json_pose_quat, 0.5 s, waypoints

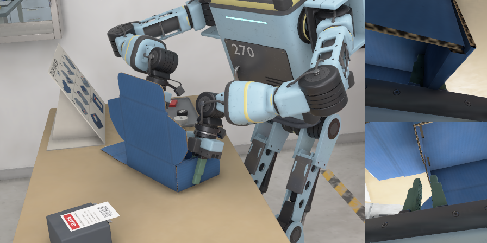R 487 -101 906, 41 0 -91, -1 100 0, 17. L 499 134 821, 37 0 -93, -1 100 0, 9. Base. Camera 1319 1111 1487, -59 -72 -36, -76 64 -5
{"right": {"position": [0.487, -0.101, 0.906], "rotation": [0.212, -0.006, 0.977, -0.001], "gripper": 0.017}, "left": {"position": [0.499, 0.134, 0.821], "rotation": [0.191, -0.005, 0.982, 0.002], "gripper": 0.009}, "base": [0.000, 0.000, 0.000]}

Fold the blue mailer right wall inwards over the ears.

{"right": {"position": [0.493, -0.207, 0.900], "rotation": [0.197, -0.001, 0.980, 0.020], "gripper": 0.009}, "left": {"position": [0.499, 0.134, 0.819], "rotation": [0.196, -0.007, 0.980, -0.012], "gripper": 0.000}}
